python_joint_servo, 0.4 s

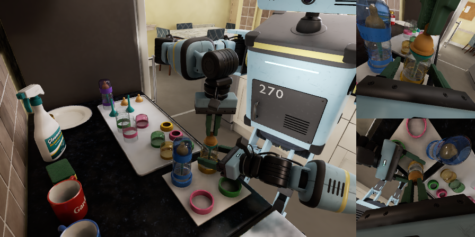R joints 113 26 -86 104 -83 95 -147, 438 -78 158, 0 0 -100, 71 -70 0, 11. L joints 69 30 -73 104 -79 25 -45, 438 -81 66, 8 -96 -25, -100 -9 1, 75. Torso joints 472. Base. Camera 881 215 516, -61 -60 -52, -71 71 1
right.servo_j([1.976, 0.457, -1.494, 1.822, -1.456, 1.666, -2.558])
right.gripper.move(0.011)
left.servo_j([1.206, 0.527, -1.283, 1.808, -1.379, 0.429, -0.791])
left.gripper.move(0.075)
torso.move(0.472)
base.move(0.000, 0.000, 0.000)

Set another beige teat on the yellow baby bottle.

right.servo_j([1.975, 0.457, -1.494, 1.823, -1.458, 1.666, -2.557])
right.gripper.move(0.026)
